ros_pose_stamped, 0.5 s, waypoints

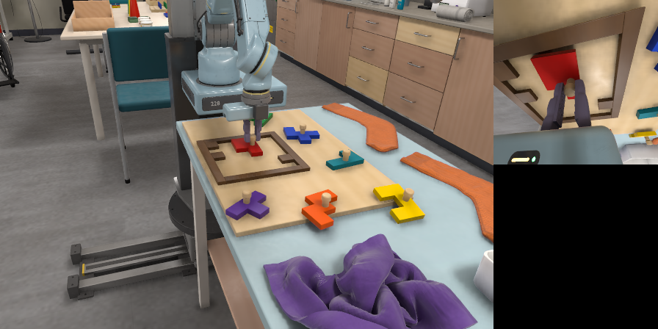R 550 -39 46, 0 1 -100, -1 100 1, 15. Camera 1371 -343 437, -83 29 -47, 32 95 1
pose: {position: {x: 0.5496, y: -0.0386, z: 0.0461}, orientation: {x: -0.004, y: 1.000, z: 0.003, w: 0.001}}
gripper: {position: 0.0155}

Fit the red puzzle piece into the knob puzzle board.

pose: {position: {x: 0.5502, y: -0.0351, z: 0.0916}, orientation: {x: 0.139, y: 0.990, z: 0.003, w: 0.002}}
gripper: {position: 0.0000}
